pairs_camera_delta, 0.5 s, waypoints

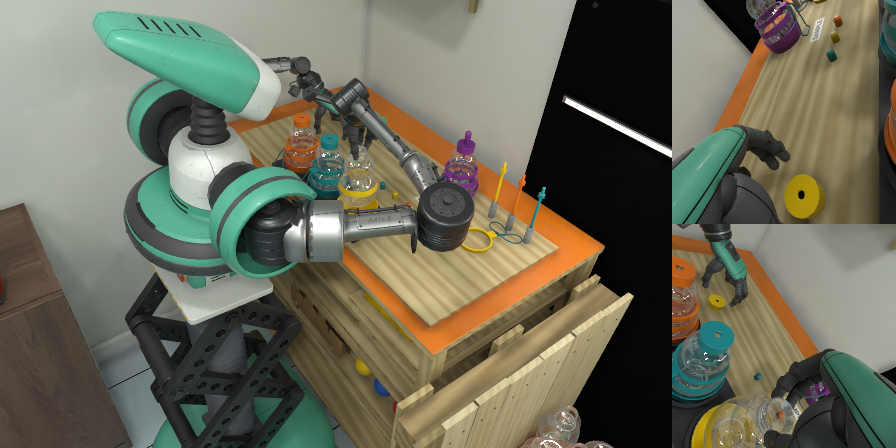R 56 -178 1332, -1 74 67, 42 -61 67, 27, tips 15 24 124, 25 66 125, 6 66 125, -10 43 56, -22 42 51. L -12 -278 1706, -2 75 66, -96 -19 19, 68, tips 15 -5 125, 24 -88 126, 6 -88 126, -10 -40 66, -21 -39 60. Base. Camera 1848, 2 -75 -66

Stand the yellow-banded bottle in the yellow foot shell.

R: position x=-1 y=+28 z=+28 grip=-15 thumb thumb_x=+4 thumb_y=+33 thumb_z=-12 index index_x=-4 index_y=-18 index_z=-6 middle middle_x=-1 middle_y=-15 middle_z=-6 ring ring_x=+0 ring_y=+0 ring_z=+0 little little_x=+1 little_y=-1 little_z=+1 | L: position x=+0 y=+0 z=+0 grip=+1 thumb thumb_x=+0 thumb_y=+0 thumb_z=+0 index index_x=+0 index_y=+0 index_z=+0 middle middle_x=+0 middle_y=+0 middle_z=+0 ring ring_x=+0 ring_y=+0 ring_z=+0 little little_x=+0 little_y=+0 little_z=+0 | base forward=+0 left=+0 turn_left=+0.0
